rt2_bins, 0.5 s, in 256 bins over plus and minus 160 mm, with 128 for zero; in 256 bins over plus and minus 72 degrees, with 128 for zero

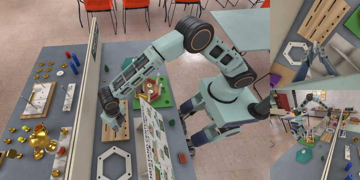R 605 76 936, 0 0 -100, -69 -73 0, 17. Base. Camera 539 366 1659, -6 -57 -82, -99 14 -2

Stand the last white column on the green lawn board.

0 141 127 134 128 128 128 242 128 128 128
